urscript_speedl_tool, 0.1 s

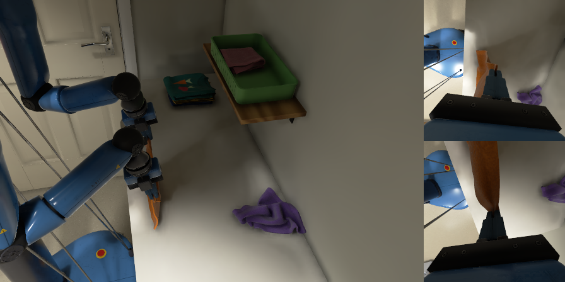R -119 774 564, 20 98 6, 94 -21 26, 4. L -158 724 756, 16 97 19, 95 -21 24, 3. Base. Camera 1759, 5 70 72, 100 -7 0

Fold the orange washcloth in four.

speedl(in_tool([-0.001, 0.051, 0.063, 0.00, 0.00, 0.00]), a=5) # right
rq_move(255) # right
speedl(in_tool([-0.011, 0.073, 0.078, 0.00, 0.00, 0.00]), a=5) # left
rq_move(255) # left
set_base([0.000, 0.000, 0.00])
